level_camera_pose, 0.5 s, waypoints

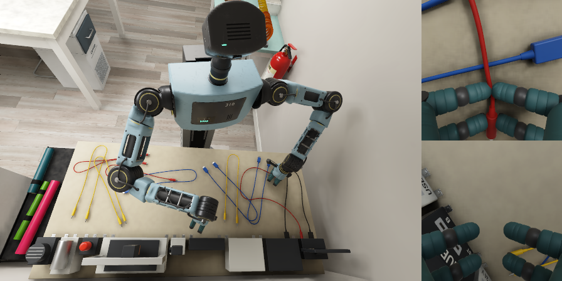R 74 883 91, 0 100 0, 42 0 91, 21, tips 19 -19 109, 19 19 109, -19 19 109, -19 -18 109. L 480 993 312, 0 100 0, 56 0 83, 0, tips 19 7 108, 19 -8 108, -19 -11 108, -19 11 108. Base. Camera 984, 11 88 46, 99 -13 0
R518721273500600500542500591021t500500500i500500500m500500500r500500500 L620748328500600500556500583000t500500500i500500500m500500500r500500500 B500500500

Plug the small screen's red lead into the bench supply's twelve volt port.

R516721283500600500479500598026t500498500i500502500m500502500r500497500 L614724320500600500576500565001t500493495i500511492m500510493r500489493
